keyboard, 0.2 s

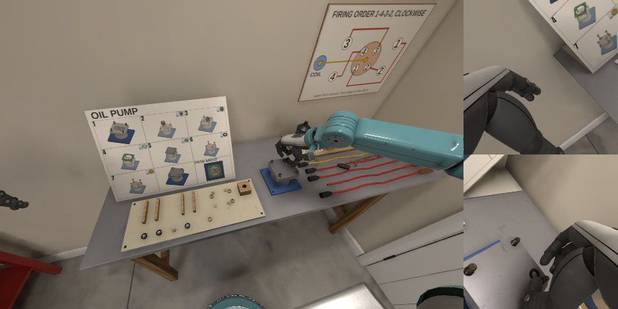R 198 418 396, 0 100 0, -49 0 87, 11, tips 17 28 107, 17 66 108, 6 43 74. L -473 330 116, 0 100 0, 25 0 -97, 96, tips 15 12 123, 21 -106 124, 4 -106 125. Base. Head -14 44. Camera 481, 0 70 71, 100 0 0

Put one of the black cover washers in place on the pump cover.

R> f5 x1
